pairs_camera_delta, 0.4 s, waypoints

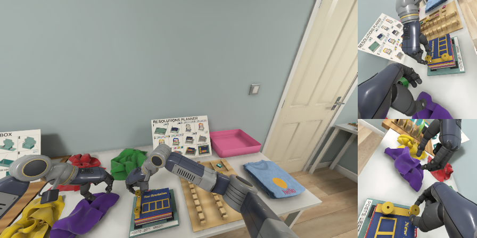R -181 323 527, 0 91 41, -99 -6 13, 11, tips 16 29 125, 15 65 125, 7 44 64, -10 43 57, -22 41 52. L -309 293 471, 0 91 41, -74 27 -61, 34, tips 15 -22 124, 24 -71 126, 6 -71 125, -10 -40 66, -21 -39 60. Base. Head -12 24. Camera 615, 0 -91 -41

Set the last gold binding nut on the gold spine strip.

R: position x=+1 y=+1 z=+3 rotation rx=-0.1 ry=+0.0 rz=+0.2 grip=-11 thumb thumb_x=+0 thumb_y=+7 thumb_z=-2 index index_x=+1 index_y=-7 index_z=-2 middle middle_x=+0 middle_y=+0 middle_z=+0 ring ring_x=+0 ring_y=-1 ring_z=+0 little little_x=+0 little_y=+0 little_z=+0 | L: position x=+0 y=+0 z=+0 grip=-1 thumb thumb_x=+0 thumb_y=+0 thumb_z=+0 index index_x=+0 index_y=+0 index_z=+0 middle middle_x=+0 middle_y=+0 middle_z=+0 ring ring_x=+0 ring_y=+0 ring_z=+0 little little_x=+0 little_y=+0 little_z=+0 | base forward=+0 left=+0 turn_left=+0.0 | head pan=+0.0 tilt=-0.1
